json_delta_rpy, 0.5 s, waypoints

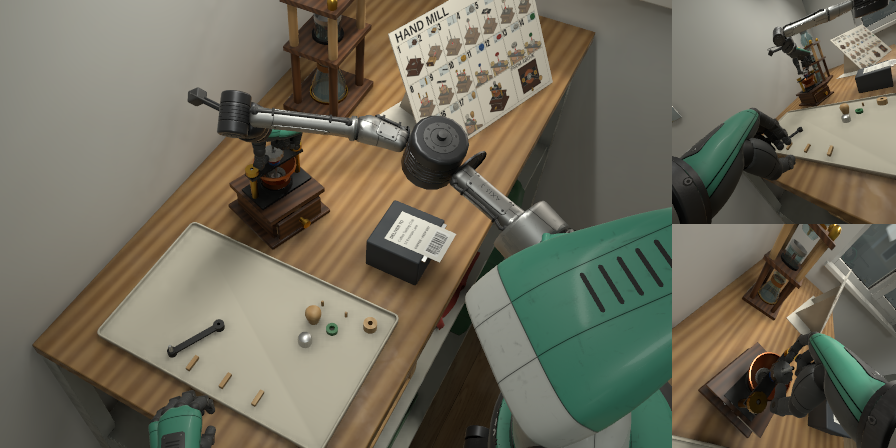R 617 -428 1017, 0 -1 -100, -33 -94 1, 22, tips 16 21 106, 18 72 108, 7 45 63, -10 43 56, -22 42 51. L 564 85 968, 1 -55 -83, -41 76 -51, 16, tips 15 -32 124, 21 -62 125, 4 -62 125, -13 -63 122, -28 -65 109. Base. Camera 256 473 2004, 16 -61 -78, -97 -25 -1

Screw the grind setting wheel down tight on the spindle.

{"right": {"position": {"x": 0.2, "y": 0.3, "z": 1.0}, "rotation": {"roll": 0.1, "pitch": 0.1, "yaw": 2.8}, "grip": 0.27, "thumb": {"thumb_x": -0.3, "thumb_y": -3.0, "thumb_z": 0.0}, "index": {"index_x": -0.9, "index_y": 3.3, "index_z": 0.0}, "middle": {"middle_x": 0.0, "middle_y": -1.9, "middle_z": 10.0}, "ring": {"ring_x": 0.1, "ring_y": -2.5, "ring_z": 8.9}, "little": {"little_x": 1.0, "little_y": -2.2, "little_z": 7.7}}, "left": {"position": {"x": 0.1, "y": 0.1, "z": -0.2}, "thumb": {"thumb_x": 0.1, "thumb_y": 0.2, "thumb_z": 0.0}, "index": {"index_x": 0.0, "index_y": -0.1, "index_z": -0.2}, "middle": {"middle_x": 0.0, "middle_y": -0.5, "middle_z": -0.3}, "ring": {"ring_x": 0.0, "ring_y": -0.5, "ring_z": 0.0}, "little": {"little_x": 0.0, "little_y": 0.8, "little_z": 0.0}}, "base": {"forward": 0.1, "left": 0.1, "turn_left": 0.0}}
